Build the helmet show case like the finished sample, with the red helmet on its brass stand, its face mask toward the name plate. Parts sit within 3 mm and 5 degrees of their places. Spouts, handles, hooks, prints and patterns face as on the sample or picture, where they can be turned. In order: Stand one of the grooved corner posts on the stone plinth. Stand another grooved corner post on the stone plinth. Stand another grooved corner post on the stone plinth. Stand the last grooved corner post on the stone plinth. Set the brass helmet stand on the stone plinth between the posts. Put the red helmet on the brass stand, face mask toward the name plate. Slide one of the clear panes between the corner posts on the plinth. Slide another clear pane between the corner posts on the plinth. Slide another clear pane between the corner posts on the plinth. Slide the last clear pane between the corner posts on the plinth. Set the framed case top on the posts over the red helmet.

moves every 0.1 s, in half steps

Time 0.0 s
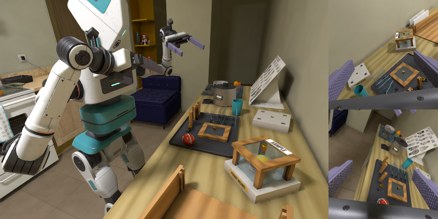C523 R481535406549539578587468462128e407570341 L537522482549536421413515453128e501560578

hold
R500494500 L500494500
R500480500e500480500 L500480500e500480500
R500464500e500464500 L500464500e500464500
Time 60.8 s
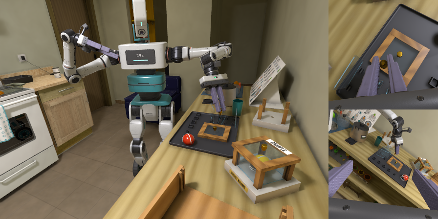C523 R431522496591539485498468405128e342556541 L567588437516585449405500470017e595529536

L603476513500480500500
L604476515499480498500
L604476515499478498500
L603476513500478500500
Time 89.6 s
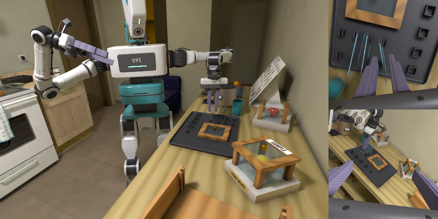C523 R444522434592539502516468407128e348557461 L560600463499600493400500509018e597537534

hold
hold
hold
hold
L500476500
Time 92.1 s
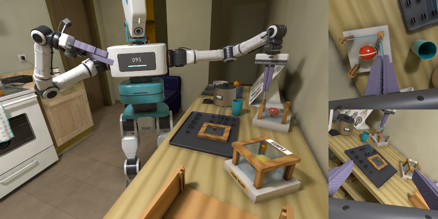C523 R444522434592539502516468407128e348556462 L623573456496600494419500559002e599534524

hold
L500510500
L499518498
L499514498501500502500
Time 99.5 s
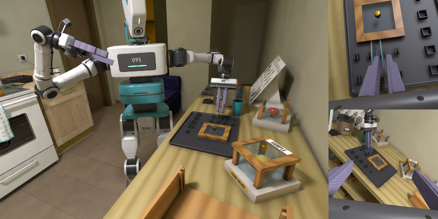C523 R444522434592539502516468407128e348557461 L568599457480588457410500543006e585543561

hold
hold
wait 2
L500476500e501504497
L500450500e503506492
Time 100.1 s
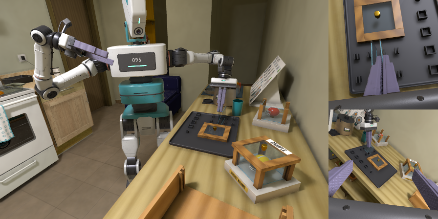C523 R444522434592539502516468407128e348557461 L568597457480588457410500543002e585543561

L502426499500498500500e507506486
L509410501500496500500
L526406500500488500500
L540412498501478502500
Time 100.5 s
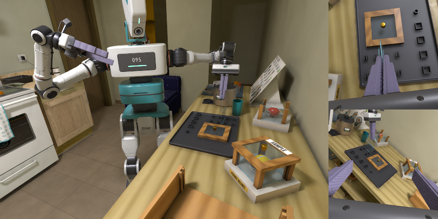C523 R444522434592539502516468407128e348557461 L571578457482588456408500539002e587543558

L564430497501464502500e511492485
L588450498500454500500e506494493
L603474498499446498500e501492502
L608494500499442498500e499492503
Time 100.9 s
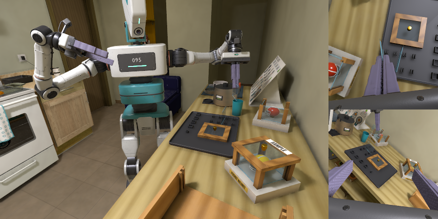C523 R444522434592539502516468407128e348557461 L589567457496588453400499507002e588541556

L611502501499442498500e501492497
L611504501500440500500
L611506501500440500500
L610506503501442497500
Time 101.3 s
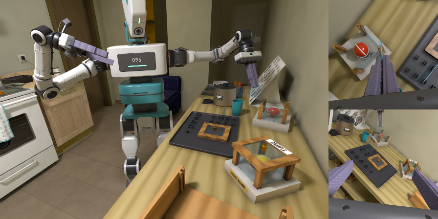C523 R444522434592539502516468407128e348557461 L613568457516588456407499462002e589538554

L608508504501442497500e514488472
L604508504499442498500e517492464
L591510505499450498500
L571512505501462497500
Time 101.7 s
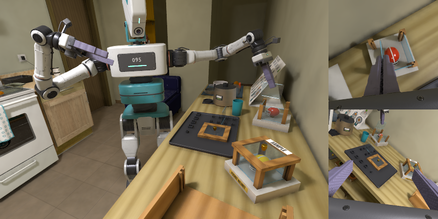C523 R444522434592539501515468407128e348557461 L635569458533589467431499428002e592535548

L545514503501476497500
L524514501501488497500
L509508501499494498500
hold
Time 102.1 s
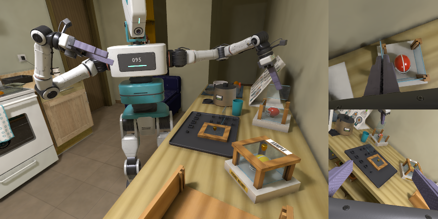C523 R444522434592539502516468407128e348557461 L642572458538588472440500420002e593534545

hold
L500500500
L500502500
L499506498
L499512498
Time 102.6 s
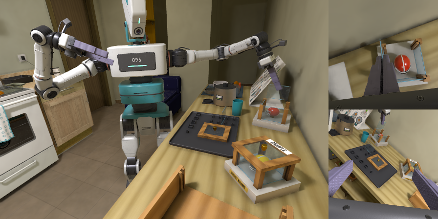C523 R444522434592539502516468407128e348557461 L642573458538588472440500420002e593534546

L499514498
L500512500
hold
hold
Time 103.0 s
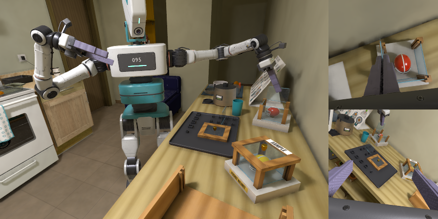C523 R444522434592539502516468407128e348557461 L642575458538588472440500420002e593534546

hold
L499518498
L499536498
L500546500
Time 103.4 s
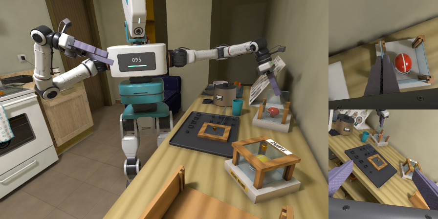C523 R444522434592539502516468407128e348557461 L642580458538588472440500420002e593534547

L498550501e499506507
Re502502499 L498548501e498508505
L501544502e498504505
L500534500e498500501
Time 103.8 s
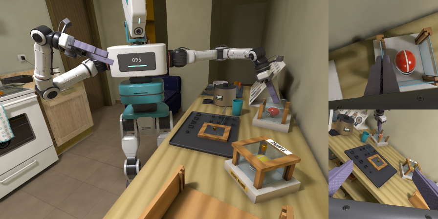C523 R444522434592539502516468407128e349557461 L642591458538588472440500420002e592535548

L500524500
L500512500
hold
hold
L500502500500500500511
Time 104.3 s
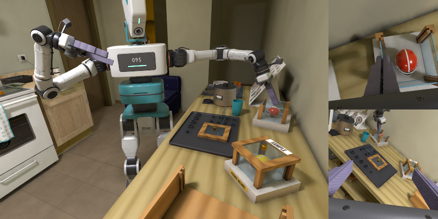C523 R444522434592539502516468407128e349557461 L642593458538588472440500420002e592535548

hold
hold
hold
hold
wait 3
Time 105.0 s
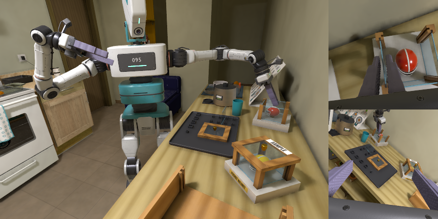C523 R444522434592539502516468407128e349557461 L642593458538588472440500420013e592535548

L500474500
L500452500500500500509
L496452500500502500500
L488464498500506500500
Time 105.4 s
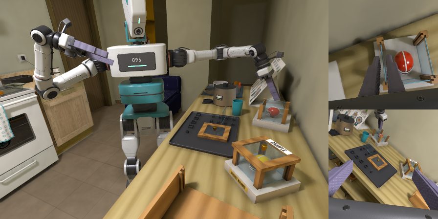C523 R444522434592539502516468407128e349557461 L641584458537588471439500421014e592534548

L471478497502520499500e495508509
L446490495500534500500
L422500494500548500500
L404504493500560500500
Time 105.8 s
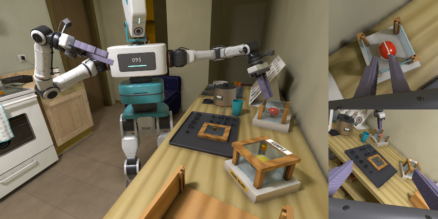C523 R444522434592539502516468407128e349557461 L627582457528588462419501442022e590536553

L395506492501564502500e482514529
L390508492501566502500e484518524
L391510494501566502500e487514521
L392510496501566502500e492512512
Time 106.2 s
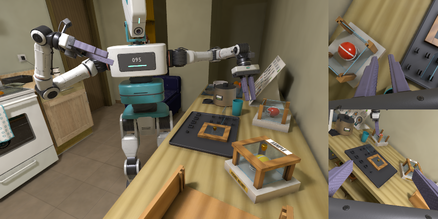C523 R444522434592539502516468407128e349557461 L604584456506588454401501488022e586538559

L392510496501568502500e498512501
L392512496501566502500e503510492
L399516497501560502500e506504493
L411516501501554502500e508506488
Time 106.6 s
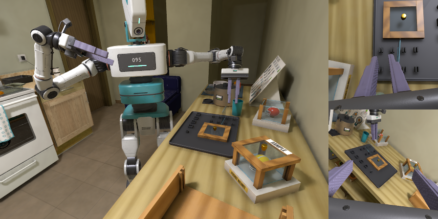C523 R444522434592539502516468407128e349557461 L581587455484588456406500535022e586540559

L435516501501540502500
L461514499498526501500
L481508501500512500500
hold
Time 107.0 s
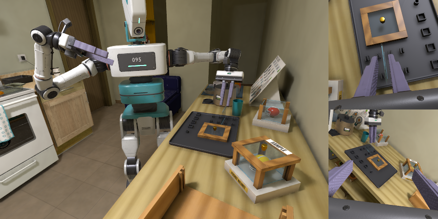C523 R444522434592539502516468407128e349557461 L573589455477588459414500550022e587541557

L500500500
hold
L500504500
L499522498
L501542497
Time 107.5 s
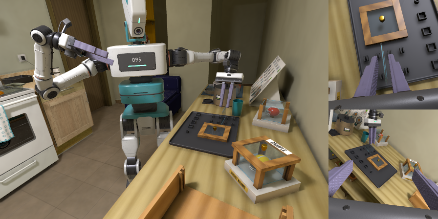C523 R444522434592539502516468407128e349557461 L573593455477588460414500550022e587541557

L501546497498500501500
L500536500
L501520502500500500500
hold
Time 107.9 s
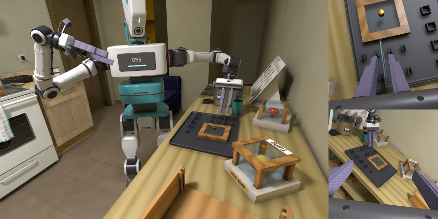C523 R444522434592539502516468407128e349557461 L573599455476588459414500550022e587540557

hold
L500500500500500500478
hold
hold
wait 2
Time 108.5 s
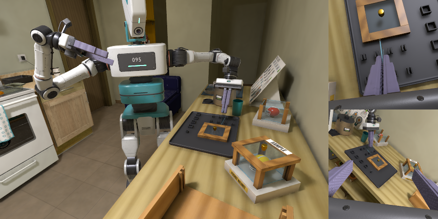C523 R444522434592539502516468407128e349557461 L573599455476588459414500550002e587540557

hold
hold
hold
L500476500e500508500
L501448497500498500500e503506492
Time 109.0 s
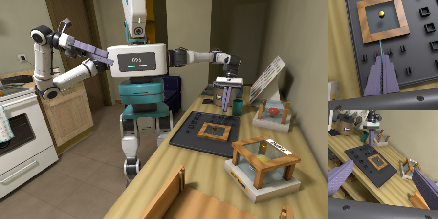C523 R444522434592539502516468407128e349557461 L573596455476588459413500550002e587541557

L509428492500488500500e506498489
L520422485500476500500e509498485
L534430477500460500500
L546444470500444500500
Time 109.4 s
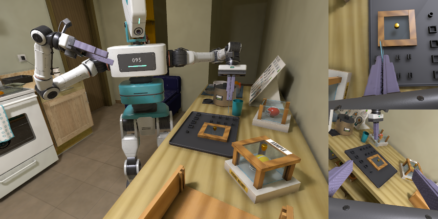C523 R444522434592539502516468407128e349557461 L579580451487588455404500528002e589540554

L551462466500438500500
L553474467498436501500
L555482470498436501500e515488468
L554488473500436500500e519492457
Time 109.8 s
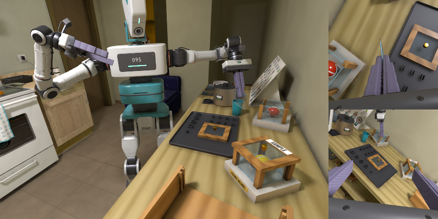C523 R444522434592539502516468407128e349557461 L591574444509588454402499480002e592536548

L553492476499436498500
L554494479499436498500
L556494483500436500500
L555496486500436500500
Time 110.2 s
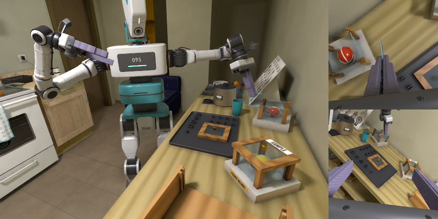C523 R444522434592539502516468407128e349557461 L603573440529588464423500436002e596534537

L554496488499436498500
L553494491499436498500
L552494495500436500500
L553494497500436500500
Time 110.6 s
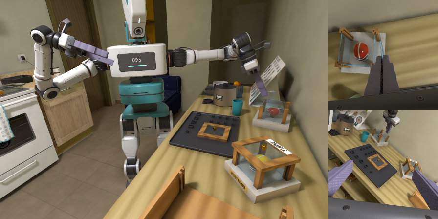C523 R444522434592539502515468407128e349557461 L614572438543588482462500407002e599532523

L554496499499436498500
L553496502499436498500
L552494504499436498500
L551496507500438500500
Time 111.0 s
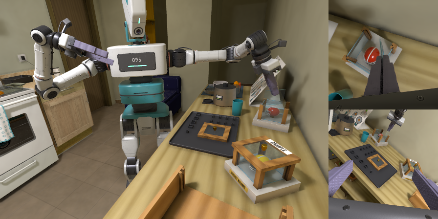C523 R444522434592539502515468407128e349557461 L626571438546588505511500401002e599533509

L551498509502438499500
Re500502500 L550498509501436497500e488490440
L550498509499438498500e485476443
L550494509499438498500e480474443
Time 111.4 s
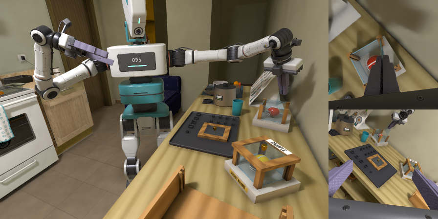C523 R444522434592539501515468407128e349557461 L637571441538589527556501417002e596531495

L546498511499442498500e477482436
L538504508499452498500e475486441
L526508506499468498500
L514508503501484497500
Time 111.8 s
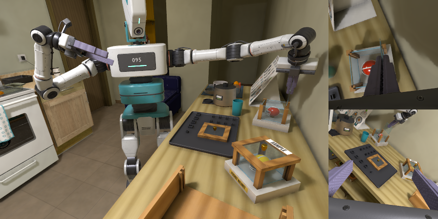C523 R444522434592539502515468407128e349557461 L644571442528588538580501440002e591527483

L507508501499494498500
hold
L500500500500500500500
L500500500
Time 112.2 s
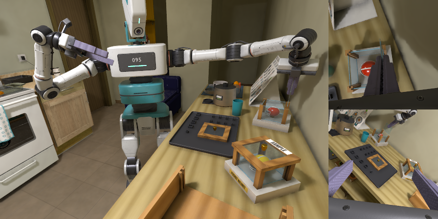C523 R444522434592539502516468407128e349557461 L645572443528588538581500441002e590527481

hold
hold
L499506498
L498512496500502500500
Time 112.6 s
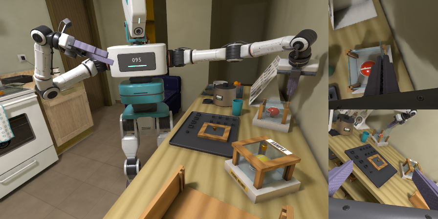C523 R444522434592539502516468407128e349557461 L645573442528588538581500441002e590528481

L498514496
L500512500
hold
hold
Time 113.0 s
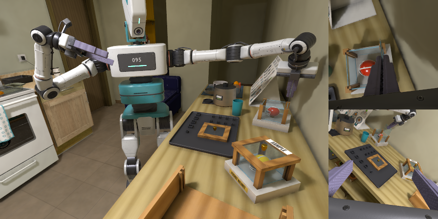C523 R444522434592539502516468407128e349557461 L644575442528588538580500440002e590529482

hold
L500518500
L500536500
L500548500
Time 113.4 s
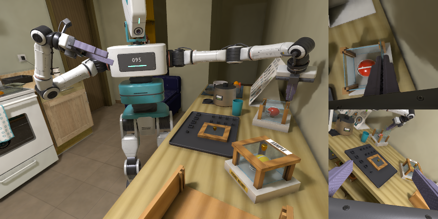C523 R444522434592539502516468407128e349557461 L644580442528588538580500440002e591530482

L500550500
L500548500
L499544498
L499534498
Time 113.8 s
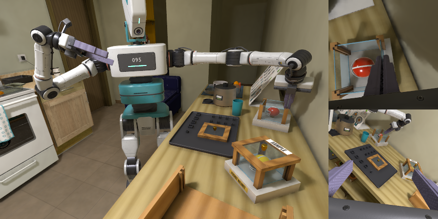C523 R444522434592539502516468407128e349557461 L644591442528588538580500440002e591534483

L500524500
L500512500
hold
hold
L500500500500500500511
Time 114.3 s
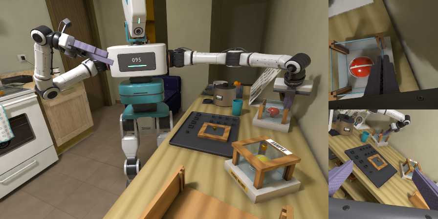C523 R444522434592539502516468407128e349557461 L644593442528588538580500440002e592535483

hold
hold
hold
hold
hold
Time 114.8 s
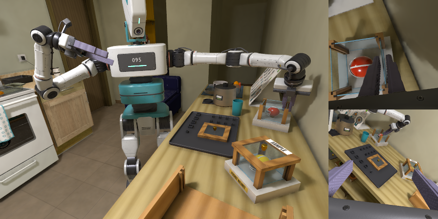C523 R444522434592539502516468407128e349557461 L644593442528588538580500440013e592535484

hold
L500478500
L500456500500500500523
L497452499
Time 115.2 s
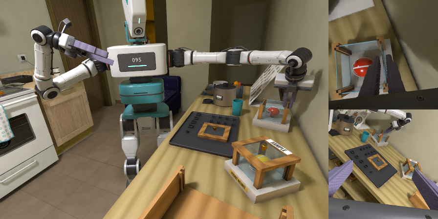C523 R444522434592539502516468407128e349557461 L644587442528588538580500440013e592533483

L493462499500504500500
L476476495500516500500
L458488494500528500500
L437494490500542500500
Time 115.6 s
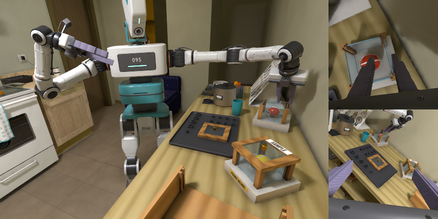C523 R444522434592539502516468407128e349557461 L638582441534588532570499428036e594532489

L421498488502552499500
L408500487503558501500
L402502483501560502500
L399502482501562502500
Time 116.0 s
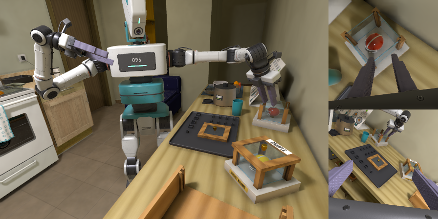C523 R444522434592539502516468407128e349557461 L617582437546588514532499405036e597533500

L397504483501562502500
L396506481501562502500
L396508481501564502500
L394510480503564501500
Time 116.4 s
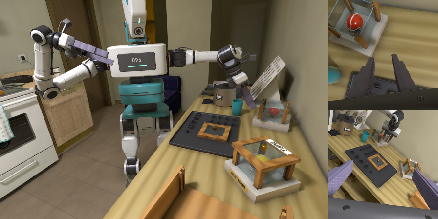C523 R444522434592539502516468407128e349557461 L595583434548587492484499401036e598534504

L394512480503562501500
L392516481501562502500
Re500500500 L392522481501564502500e499496492
L395534482501562502500
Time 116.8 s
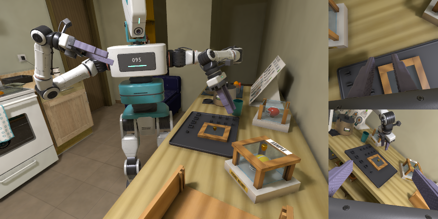C523 R444522434592539502516468407128e349557461 L571587429540587471440500420036e598534502

L400544484501558502500
L422558490501544502500
L449568493499528503500
L476560495499514503500
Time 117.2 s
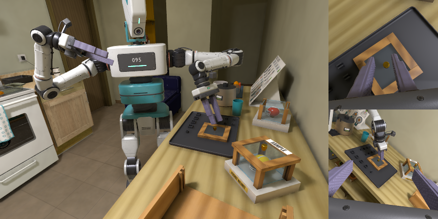C523 R444522434592539502516468407128e349557461 L556600427529587461419500441036e597536499

L492546497501506502500
L500526500
L500508500
hold
hold
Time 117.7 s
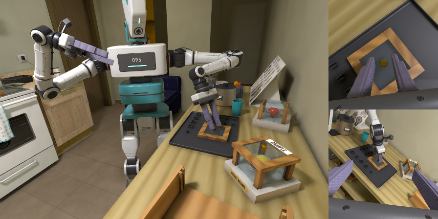C523 R444522434592539502516468407128e349557461 L556605427528588461419500442036e597537498

L502498499
hold
L500506500
L500514500499498498464
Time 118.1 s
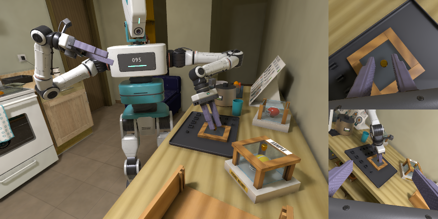C523 R444522434592539502516468407128e349557461 L556605427528588461419500442036e597537498

L500512500
L500504500500500500500
hold
hold
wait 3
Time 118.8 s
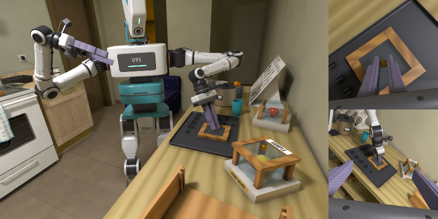C523 R444522434592539502516468407128e349557461 L556606427529587461419500441015e597538498

L503476501
L504450500
L517428499
L532416499500502500500
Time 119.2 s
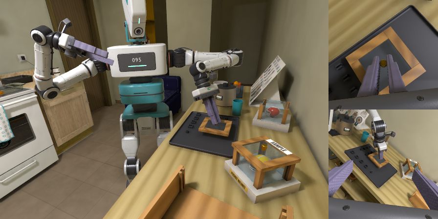C523 R444522434592539502516468407128e349557461 L558597427528587461419500441015e597536500

L553420502500504500500
L571434503500504500500
L584450504499504498500
L592462507499506498500
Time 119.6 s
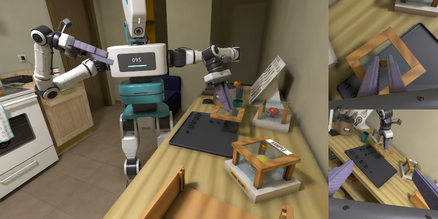C523 R444522434592539502516468407128e349557461 L572582428527588460417500444015e599533514

L597472509499506498500
L599482513500506500500e498508566
Re496494502 L597490520500506500500e493512560
L597492524499506498500e491510556
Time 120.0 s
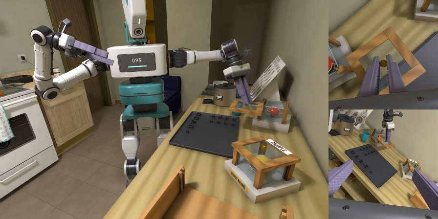C523 R444522434592540502516468407128e348557461 L594578431524588459414499448015e598535529

L596494527499506498500e489506550
L594498532499506498500e489506546
L594498536499506498500e489504540
L591500542501506497500e489506535
